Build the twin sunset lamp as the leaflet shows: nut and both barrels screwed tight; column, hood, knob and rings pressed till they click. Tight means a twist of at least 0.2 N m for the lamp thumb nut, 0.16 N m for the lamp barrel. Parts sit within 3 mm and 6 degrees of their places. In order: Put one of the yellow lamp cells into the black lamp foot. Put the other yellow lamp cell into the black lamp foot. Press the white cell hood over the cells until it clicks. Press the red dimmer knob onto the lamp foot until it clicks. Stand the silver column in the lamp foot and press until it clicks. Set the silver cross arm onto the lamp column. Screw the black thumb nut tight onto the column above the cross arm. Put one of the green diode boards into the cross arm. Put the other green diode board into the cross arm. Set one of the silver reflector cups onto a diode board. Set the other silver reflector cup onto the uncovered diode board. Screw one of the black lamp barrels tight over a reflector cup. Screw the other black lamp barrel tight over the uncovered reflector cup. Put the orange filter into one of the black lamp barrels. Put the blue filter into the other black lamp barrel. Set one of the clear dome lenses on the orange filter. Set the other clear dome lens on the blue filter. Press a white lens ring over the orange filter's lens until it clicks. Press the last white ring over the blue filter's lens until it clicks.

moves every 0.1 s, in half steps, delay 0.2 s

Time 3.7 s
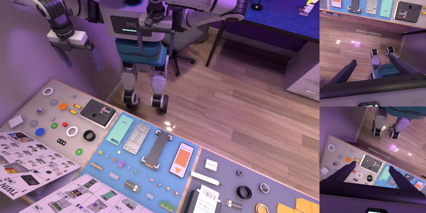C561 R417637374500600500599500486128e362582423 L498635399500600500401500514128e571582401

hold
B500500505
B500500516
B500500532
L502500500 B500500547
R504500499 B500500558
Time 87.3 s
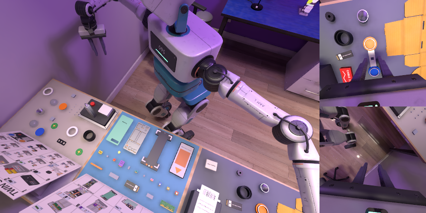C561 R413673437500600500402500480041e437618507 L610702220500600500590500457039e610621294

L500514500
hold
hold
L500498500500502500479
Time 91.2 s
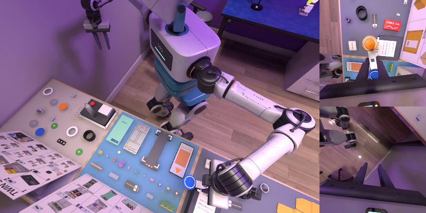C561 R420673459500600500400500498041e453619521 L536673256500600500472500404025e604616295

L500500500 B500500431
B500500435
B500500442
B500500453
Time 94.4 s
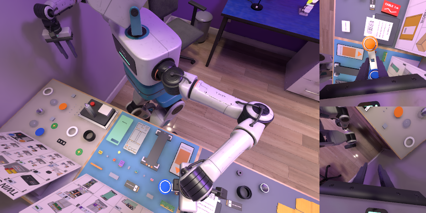C561 R368673422500600500404500473041e387618494 L533673256500600500497500400025e586616309

B500500564
B500500557
R499500502 B500500549
B500500540
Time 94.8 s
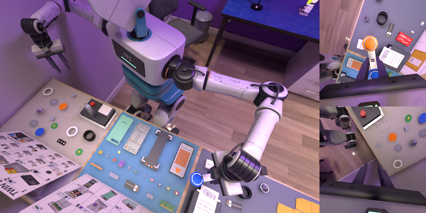C561 R367673397500600500411500454041e371618471 L562673267500600500517500401025e603616330

L498498499 B500500529
R499500502 B500500518
B500500508
R499500502 L497498501
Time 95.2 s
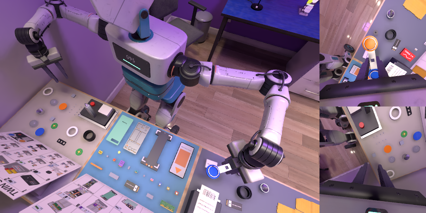C561 R368673385500600500416500446041e365618460 L574673274500600500526500404025e609616340

hold
L500500500
hold
hold
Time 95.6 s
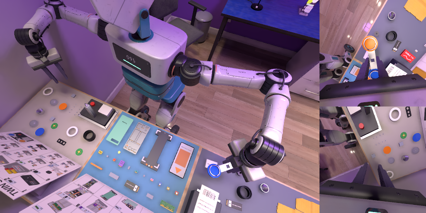C561 R368673385500600500416500446041e365618460 L574673274500600500527500404025e609616340

hold
R495510479500504500503 L491478504
R490522454500512500500 L475460510
R486532432500526500500 L445464519500502500500
R481538418500538500500 L418476528500506500500
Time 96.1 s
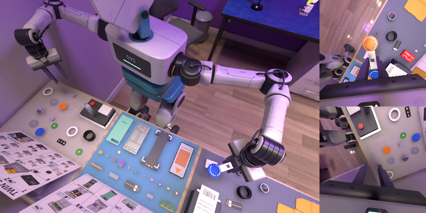C561 R367675381500600500414500449044e364617455 L572669275500600500527500404025e609616339

R480542409500546500500 L404480534500508500500
R480544404497548501504 L402482537502510501500
R480546404497548501500e492492406 L399482538502512501500
R479544406499548502500e498492402 L399482538502514501500
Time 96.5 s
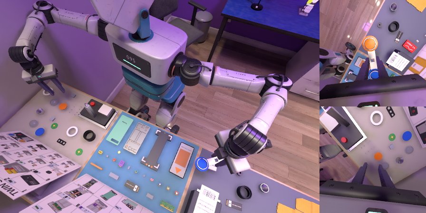C561 R364683364500600501403501475048e360614436 L555665281501600499522499403025e606617330

R478544403499550502500 L399484538502514501500
R479544406497548501500 L398484540501514503500
R481544418497540501500 L400484541501514503500
R485544434497530501503 L400484541502514501500
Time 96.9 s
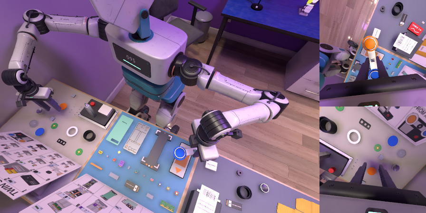C561 R360693343501600502401500511048e361615414 L533661289501600499512499401025e596623311

R492540460497516501500 L400486541502514501500
R495532484e504510488 L401486544502514501500e407476436
R497516496e501504498 L402488546502514501500e409458449
R500504500499500502500e499502502 L400490545501514503500e410450461
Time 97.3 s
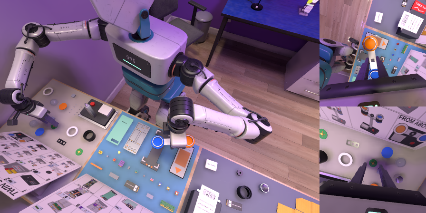C561 R357703331501600501404501529051e363619404 L509658299501600500500500400025e575624293

L400494545501514503500e412444470
L400496545501514503500e411436481
L402498546501514503500e404444489
L402500546501514503500e398462493
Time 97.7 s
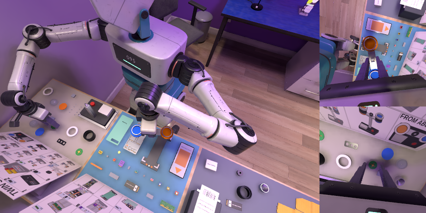C561 R357703331500600500404500529051e363619404 L487656309501600500490500401025e554611286

L402504546501514503500e393476499
L399506547501514503500
L399506547501514503500
L401506548501514503500
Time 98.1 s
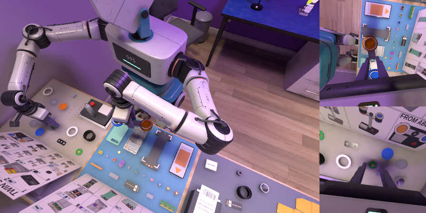C561 R357704331500600500404500529051e363619404 L469657318501600499480500402025e530604285

L401508548501514503500
L401510548501514503500
L402510546503514504500
L400510545503512504500
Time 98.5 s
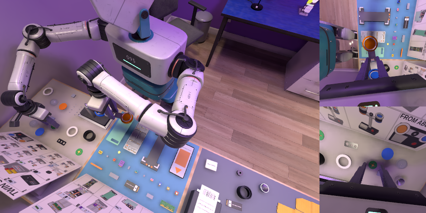C561 R357703331500600500404500529051e363619404 L447658328502600499470500405025e506603291

L400510545501512503500
L402510546501512503500
L411510542501508503500
L424512535500506504500
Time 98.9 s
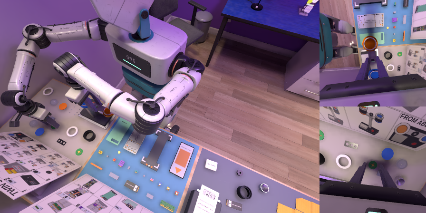C561 R357703331500600500404500529051e363619404 L423661340502600500460501408025e487604303

L449518521
L473522509
L489514499
hold
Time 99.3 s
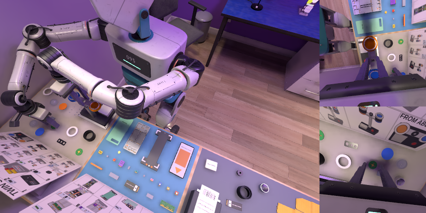C561 R357703331500600500404500529051e363619404 L412664345501600499458500409025e478606311

hold
hold
L500500500
hold
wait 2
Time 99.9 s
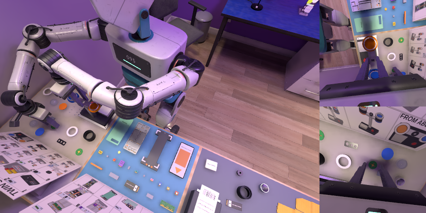C561 R357703331500600500404500529051e363619404 L411665345500600500458500409025e478606311

L499504502
L501510503
L501510503
L500508500
L500514500
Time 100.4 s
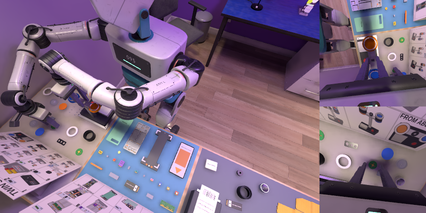C561 R357703331500600500404500529051e363619404 L411667345500600500458500409025e478607310

L500522500
L500524500
L500522500
L500512500
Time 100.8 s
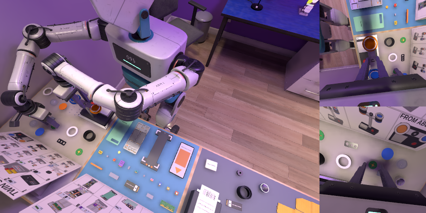C561 R357703331500600500404500529051e363619404 L411671345500600500458500409025e478609310

hold
hold
L500500500500500500510
L500500500500500500507
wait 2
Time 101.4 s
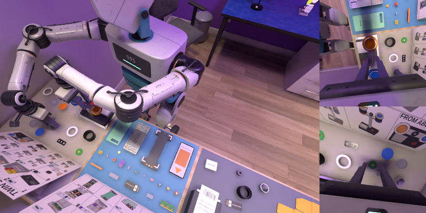C561 R357703331500600500404500529051e363619404 L412673345500600500458500409027e477610310

hold
hold
hold
hold
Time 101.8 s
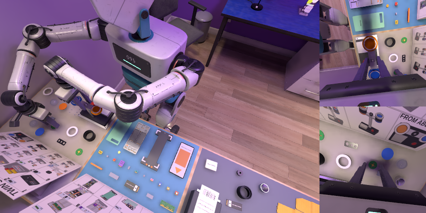C561 R357703331500600500404500529051e363619404 L412673345500600500458500409032e477610310

L503476499
L510454494
L535450475
L562462458501500498504
L582476445
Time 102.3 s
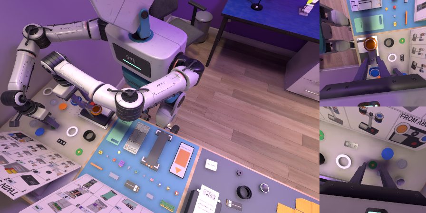C561 R357703331500600500404500529051e363619404 L417664342500600500458499409032e481606307

L588490442500500500506
L591496441
L594500440501500498508
L594502440e595504455
